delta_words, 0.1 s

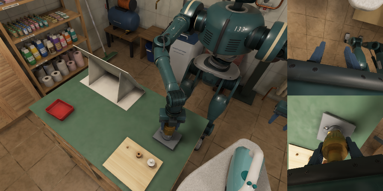R 128 701 424, 0 100 0, 100 0 -3, 55. L 634 674 426, 0 100 0, -79 0 61, 50. Base. Camera 805, 1 75 67, 100 -1 0

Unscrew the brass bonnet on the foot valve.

R down 1 cw 1 tipleft 1 open 14 L right 0 B500500500
